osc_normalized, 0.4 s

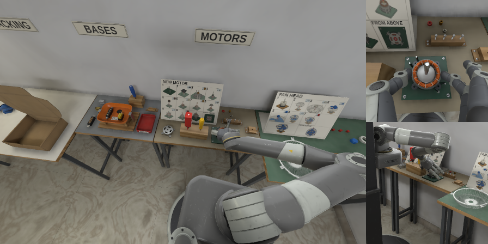R 542 32 59, 62 5 -78, 7 -100 0, 66, tips 0 -47 174, 30 95 176, 0 42 174, -30 94 176. Base. Camera 9 175 907, 54 14 -83, 26 -97 0

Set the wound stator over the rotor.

[0.000, -0.001, -0.006, 0.000, 0.000, 0.000, 0.15, 0.000, -0.105, 0.025, 0.000, 0.000, 0.000, 0.000, 0.126, 0.037, 0.000, 0.000, 0.000, 0.000, 0.000, 0.000]
